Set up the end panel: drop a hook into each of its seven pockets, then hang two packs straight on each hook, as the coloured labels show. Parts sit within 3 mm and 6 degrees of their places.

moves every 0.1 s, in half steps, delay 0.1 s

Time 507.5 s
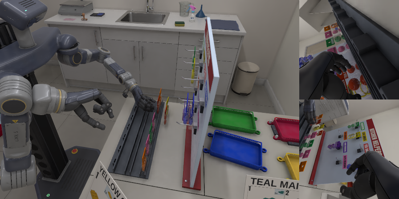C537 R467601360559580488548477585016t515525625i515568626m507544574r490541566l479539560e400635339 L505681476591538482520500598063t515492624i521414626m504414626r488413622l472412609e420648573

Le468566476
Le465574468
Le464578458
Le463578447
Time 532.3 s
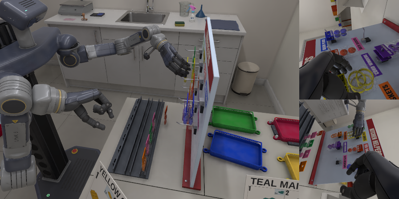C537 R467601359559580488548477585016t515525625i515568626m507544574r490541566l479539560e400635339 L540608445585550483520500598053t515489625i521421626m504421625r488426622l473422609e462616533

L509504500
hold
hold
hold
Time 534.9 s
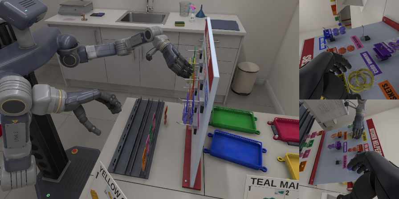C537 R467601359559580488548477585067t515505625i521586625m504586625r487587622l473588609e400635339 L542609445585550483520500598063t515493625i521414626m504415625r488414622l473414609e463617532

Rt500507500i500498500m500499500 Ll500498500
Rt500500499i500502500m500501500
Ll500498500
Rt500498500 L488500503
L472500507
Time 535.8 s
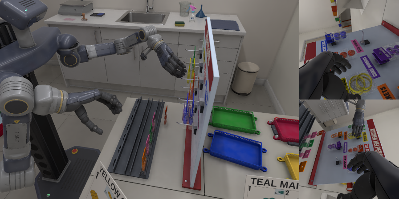C537 R468603361560579487547478585063t515508625i521586625m504586625r487586622l472589609e398636339 L534609447585550483520500598063t515493625i521414626m504414625r488414622l473411609e461617538

R518560565488498493500 L453490587492492515500
R522566574486498494500 L460488595493492517500
R522568576484500494500 L463486598493490517500
R522570576483502497500 L463488598493490517500
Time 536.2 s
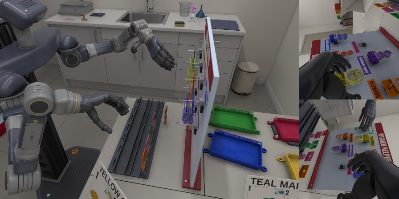C537 R471614372564575483545482587063t515508625i521586625m504586625r487586622l472589609e398647342 L524608461582556485515505599063t515493625i521414626m504414625r488414622l473411609e454619551

R522570576483502497500 L462488596494490519500
R523570575483502497500e523542538 L462486596494490519500
R522570574484500494500e517546539 L462486596493490517500
R521572574487496491500 L463488598493492517500
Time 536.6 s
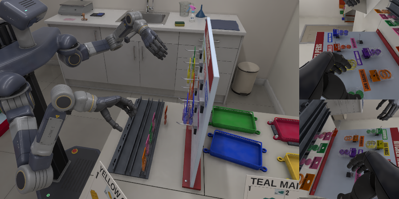C537 R477629388565570472546492588063t515508625i521586625m504586625r487586622l472589609e402656349 L516605482575565487507512599063t515493625i521414626m504414625r488414622l473411609e444620563

R520572573488494488500 L462488596493492517500
R521570570491490486500 L464488595493490517500
R521570570492486484500 L465488588493490517500
R520572568494484483500 L469488577494492516500
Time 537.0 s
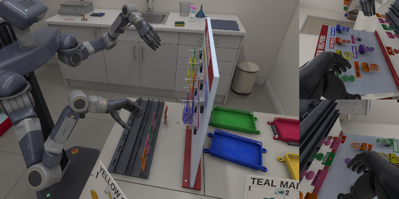C537 R483647407572561468542498591063t515508625i521586625m504586625r487586622l472589609e401668358 L507603506566574488497519598063t515493625i521414626m504414625r488414622l473411609e433622572

R520572568496482482500 L474490561495494513500
R520572568497482479500 L483494542497496508500
R520572568495484480500e468530531 L489496523e496504502
R520572568494486483500e470530539 L495498507501498502500
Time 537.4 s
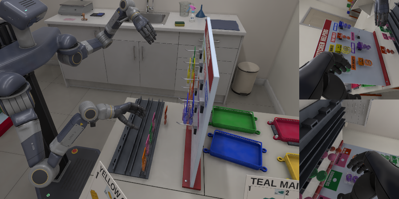C537 R488662422583550476530497595063t515508625i521586625m504586625r487586622l472589609e392681370 L501602520559580487490523597063t515493625i521414626m504414625r488414622l473411609e426622576

R522568563493488486500
R520562559493492490500
R521546539494496492500
R522526514
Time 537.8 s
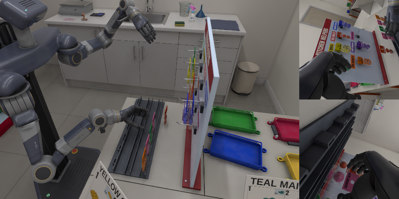C537 R493677437590539480522500598063t515508625i521586625m504586625r487586622l472589609e388686378 L501602521559580488489522597063t515493625i521414626m504414625r488414622l473411609e427622576

R517510498
R507502497
hold
R497498499
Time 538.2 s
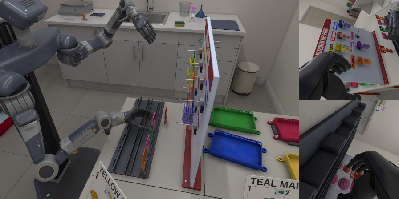C537 R497681439591537481521500598063t515508625i521586625m504586625r487586622l472589609e390686379 L501602521559580488489522597063t515493625i521414626m504414625r488414622l473411609e427622576

hold
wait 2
R497500495 L496498495
hold
hold
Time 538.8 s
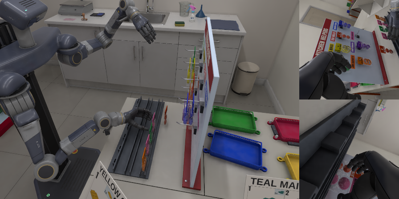C537 R497681438591537481521500598063t515508625i521586625m504586625r487586622l472589609e390686378 L501602521559580488489522597063t515493625i521414626m504414625r488414622l473411609e427622576

hold
R512504497 L499498498
R524508495502498499500
R528510493
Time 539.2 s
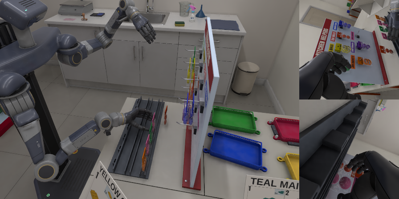C537 R499682438591537481521500598063t515508625i521586625m504586625r487586622l472589609e391686378 L501601521559580488489522597063t515493625i521414626m504414625r488414622l473411609e427622576

R523508493
R512504497
hold
hold
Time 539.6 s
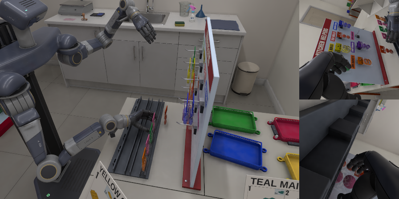C537 R503683438591537482520500598063t515508625i521586625m504586625r487586622l472589609e394684376 L501601521559580488489522597063t515493625i521414626m504414625r488414622l473411609e427622576

Rt500503500i500496500m500496500r500496500l500496500
Rt500504500i500495500m500495500r500495500l500495500
Rt500504500m500495500l500495500
Rt500501500i500499500m500499500l500498500
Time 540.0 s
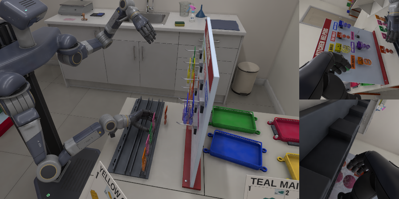C537 R503683437591537482520499598056t515511625i521582625m504582625r487582622l473584609e394684376 L501601521559580488489522597063t515493625i521414626m504414625r488414622l473411609e427622576

Rt500506500i500497500m500499500r500499500
Rt500507500i500496500m500499500r500495500l500495500
R499496498m500498500r500494500
R499482498t501507499i500496499m500497499r500499500l500495500
R497466499i500496500r500499500
R496452500t499507499m500499500l500501500
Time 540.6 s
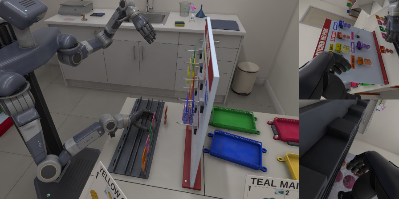C537 R504682437591537482520500598052t516512625i521580625m504580625r487579622l472578609e395683376 L501601521559580488489522597063t515493625i521414626m504414625r488414622l473411609e427622576

R497442499t498505499i500498500l500501500
R499428498t498503500
R499418498i500499500l500501500
R501410488t499502500
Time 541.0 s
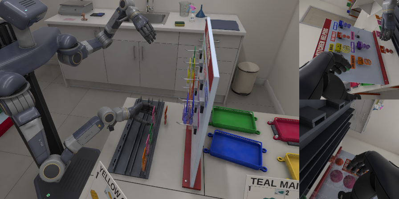C537 R503669437591537482520500598052t515512624i521580625m504580625r487579622l472579609e401679373 L501601521559580488489522597063t515493625i521414626m504414625r488414622l473411609e427622576

R505410473m500501500r500500499
R513430445
R521456421m500499500
R527478405t500504500r500501500
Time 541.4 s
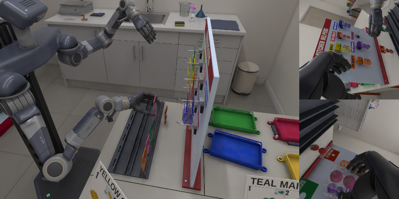C537 R505653434591537482520500598054t515512624i521580626m504581625r487580622l472580609e410670367 L501601521559580488489522597063t515493625i521414626m504414625r488414622l473411609e427622576

R528492402t500505500i500498500
R528498402r500500501
R528502406t500504500
R529510423t500503500
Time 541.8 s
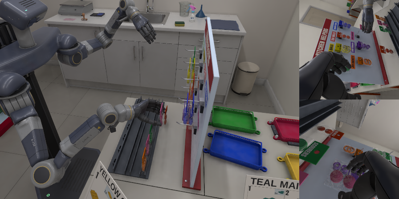C537 R511649413591537482520499598053t515512624i521580626m504580625r487581621l472580609e405664357 L501601521559580488489522597063t515493625i521414626m504414625r488414622l473411609e427622576

R532516447
R531510472t500502500
R528502489498502501500
R514498497t500503500
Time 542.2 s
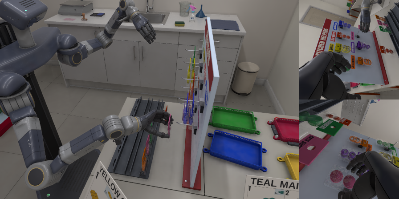C537 R518652399591537482520499598053t515512625i521580626m504580625r487581622l472580609e404662355 L501601521559580488489522597063t515493625i521414626m504414625r488414622l473411609e427622576

R502498499t500504500r500499499
hold
hold
R510502497500498500500 L497498499
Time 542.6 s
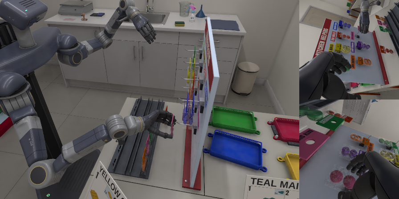C537 R521652398591538481521500598053t515512625i521580626m504580625r487580621l472580609e406661355 L501601521559580488489522597063t515493625i521414626m504414625r488414622l473411609e427622576

R522502496501498502500
R525504497
R521508497
R520508495
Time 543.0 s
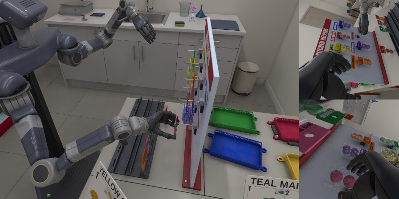C537 R525653397590539482520500598053t515512625i521580626m504580625r487580621l472580609e409659356 L501601521559580488489522597063t515493625i521414626m504414625r488414622l473411609e427622576

R523504493
R528502493
R531500491t500503500
R530500492
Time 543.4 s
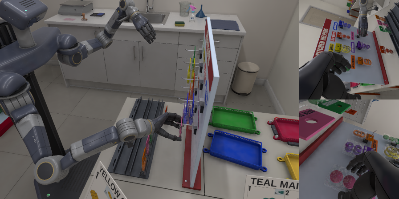C537 R531654396590539482520500598053t515512625i521580626m504580625r487580621l472580609e412658357 L501601521559580488489522597063t515493625i521414626m504414625r488414622l473411609e427622576

R522500494
R510502497t500504500
R501504497
hold
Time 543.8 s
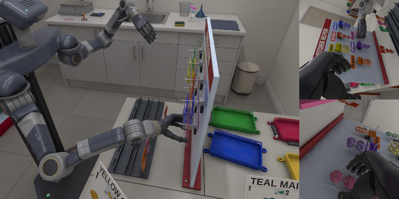C537 R536654395590539482520500598053t515512625i521580626m504580625r487580621l472580609e416656359 L501601521559580488489522597063t515493625i521414626m504414625r488414622l473411609e427622576

R497500499
hold
hold
R497502499t500502500i500499500
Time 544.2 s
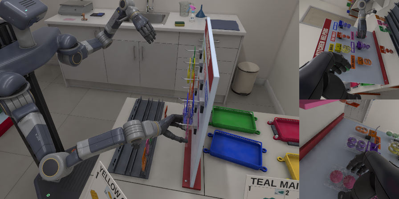C537 R536655395590538482520500598053t515512625i521580626m504580625r487580621l472580609e416656359 L501601521559580488489522597063t515493625i521414626m504414625r488414622l473411609e427622576

Rt500501500i500500501m500499500
R497502499t500498500i500502500m500502500r500502500l500502500
R496502500t500497500i500503500m500503500r500503500l500503500
R483502502t500496500i500504499m500505500r500505500l500504500e491500491
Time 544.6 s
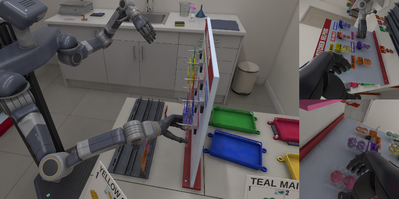C537 R536655395591538482520500598054t514511625i521581626m504581625r487580621l472581609e416657360 L501601521559580488489522597063t515493625i521414626m504414625r488414622l473411609e427622576

R465498506i500504500m500504500r500504500l501504500
R447496510i500503500r500503500
R434498514
R421502525l500502500
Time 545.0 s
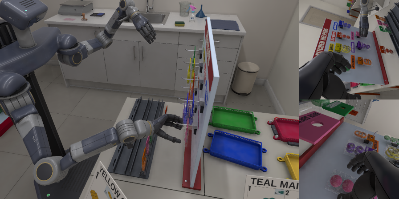C537 R530656396591538482520500598063t514508625i521586626m504585625r487585621l473586609e411659357 L501601521559580488489522597063t515493625i521414626m504414625r488414622l473411609e427622576

R412506538l499502500
R409504551
R412504561
R415514563499500498500
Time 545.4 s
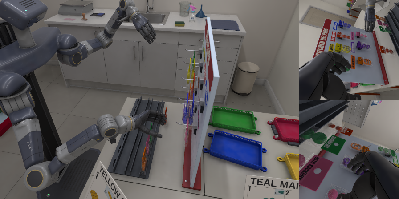C537 R509657406591538482520500598063t514507625i521586626m504586625r487586621l472588609e400668357 L501601521559580488489522597063t515493625i521414626m504414625r488414622l473411609e427622576

R420528559
R436552547
R454578533e432552548
R470586521
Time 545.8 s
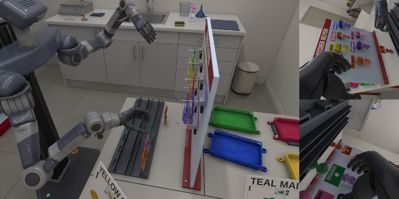C537 R495663417591537481520500598063t514507625i521586626m504586625r487586621l472588609e388680366 L501601521559580488489522597063t515493625i521414626m504414625r488414622l473411609e427622576

R484578512
R500554504
R514530497
R512512497
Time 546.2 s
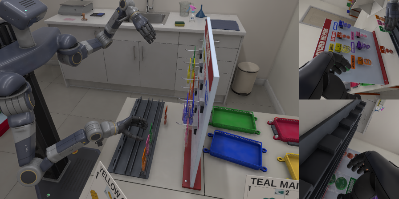C537 R492680420591537481520500598063t514507625i521586626m504586625r487586621l472588609e377687374 L501601521559580488489522597063t515493625i521414626m504414625r488414622l473411609e427622576

R504504498
hold
R497498499
R499498498
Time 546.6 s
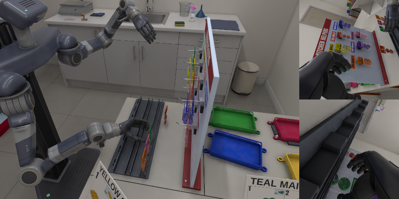C537 R493681420591537481520500598063t514507625i521586626m504586625r487586621l472588609e378686373 L501601521559580488489522597063t515493625i521414626m504414625r488414622l473411609e427622576

R511504495
R523508493502502499500
R528510493
R523510493
